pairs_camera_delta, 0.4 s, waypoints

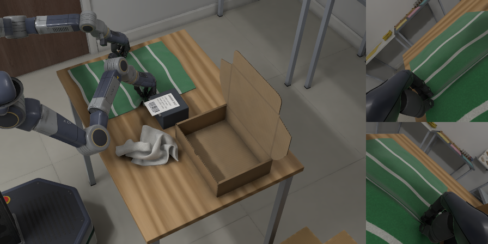R -151 -114 1925, -1 66 75, 86 -38 34, 3, tips 15 32 124, 20 49 125, 4 50 125, -12 47 122, -27 49 109. L -266 -283 2075, 0 66 75, -92 29 -26, 1, tips 15 -38 124, 22 -54 126, 4 -54 125, -13 -49 121, -27 -50 109. Base. Camera 1380, 0 -66 -75

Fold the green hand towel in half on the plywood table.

R: position x=-1 y=+0 z=+0 rotation rx=-0.4 ry=-0.1 rz=+0.2 grip=-3 thumb thumb_x=+3 thumb_y=+28 thumb_z=-11 index index_x=-1 index_y=-16 index_z=-7 middle middle_x=+1 middle_y=-7 middle_z=-3 ring ring_x=+0 ring_y=+0 ring_z=+0 little little_x=+0 little_y=+0 little_z=+0 | L: position x=+0 y=-1 z=-1 rotation rx=-0.2 ry=-0.4 rz=+0.4 grip=-1 thumb thumb_x=+3 thumb_y=-26 thumb_z=-12 index index_x=-2 index_y=+15 index_z=-6 middle middle_x=+0 middle_y=+7 middle_z=-3 ring ring_x=+0 ring_y=+1 ring_z=+0 little little_x=+0 little_y=+0 little_z=+0 | base forward=+0 left=+0 turn_left=+0.0
